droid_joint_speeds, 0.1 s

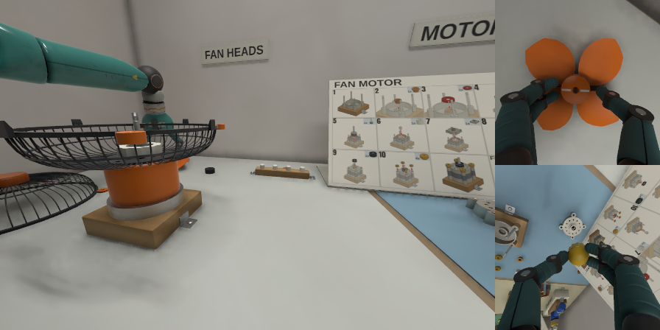R joints 89 90 -38 118 91 -97 19, 486 -320 209, 31 -5 -95, 81 53 24, 23, tips 0 -21 145, 12 19 146, -12 20 146. L joints 87 68 -55 61 -105 81 -48, 658 449 37, 21 12 -97, 47 -88 0, 56, tips 0 37 145, 12 -36 146, -12 -36 147. Torso joints 407. Base. Head 15 16. Camera 189 24 163, 93 25 -27, 26 -97 0

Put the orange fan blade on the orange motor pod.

[0.01, -0.01, 0.00, 0.00, 0.00, -0.01, 0.00, 0.93, 0.000, 0.000, 0.000, 0.000, 0.000, 0.000, 0.000, 0.000, 0.000, 0.00, -0.01, 0.00, -0.01, 0.00, 0.00, -0.01, 0.55, 0.000, 0.000, 0.000, 0.000, 0.000, 0.000, 0.000, 0.000, 0.000, 0.000, 0.000, 0.000, 0.00, 0.00, 0.00]
